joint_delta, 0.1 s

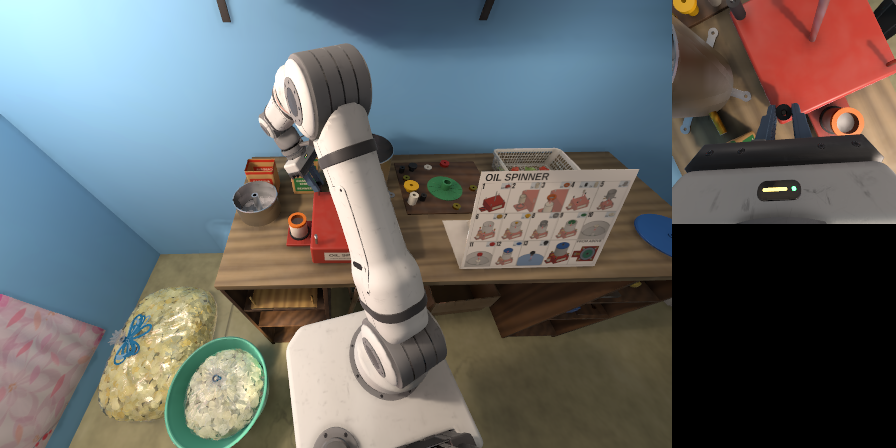R joints -14 36 92 -20 75 -33, 561 52 145, -26 -40 -88, -83 55 0, 21. Torso joints 506. Base. Camera -8 132 689, 59 -14 -80, -24 -97 0

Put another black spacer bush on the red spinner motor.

R500514515498471509494 T499
